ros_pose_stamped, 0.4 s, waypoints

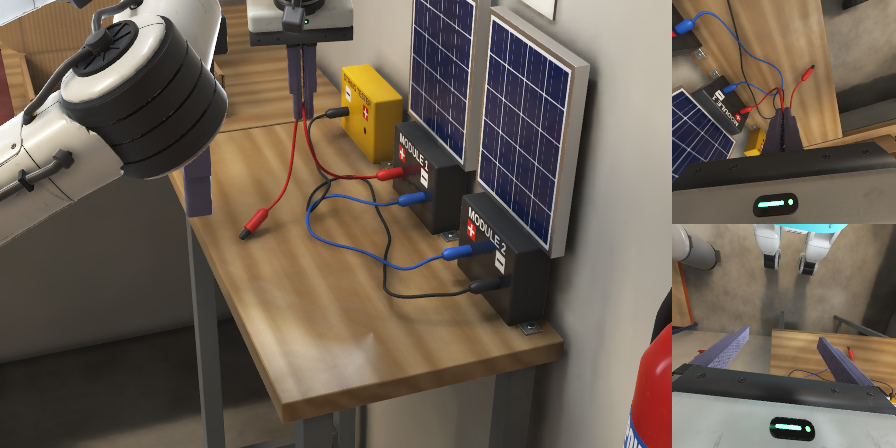R 373 3 285, 0 0 -100, 0 100 0, 128. L 574 330 186, 8 23 -97, -98 18 -3, 3. Camera 260 -918 767, 24 83 -51, 96 -27 1
right_pose: {position: {x: 0.3728, y: 0.0031, z: 0.2848}, orientation: {x: 0.000, y: -1.000, z: 0.000, w: 0.000}}
right_gripper: {position: 0.1280}
left_pose: {position: {x: 0.5744, y: 0.3300, z: 0.1860}, orientation: {x: -0.636, y: 0.762, z: 0.065, w: 0.104}}
left_gripper: {position: 0.0030}

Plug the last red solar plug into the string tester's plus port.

right_pose: {position: {x: 0.3728, y: 0.0032, z: 0.2849}, orientation: {x: 0.000, y: -1.000, z: 0.000, w: 0.000}}
left_pose: {position: {x: 0.5718, y: 0.3648, z: 0.2262}, orientation: {x: -0.582, y: 0.797, z: 0.097, w: 0.133}}
left_gripper: {position: 0.0000}
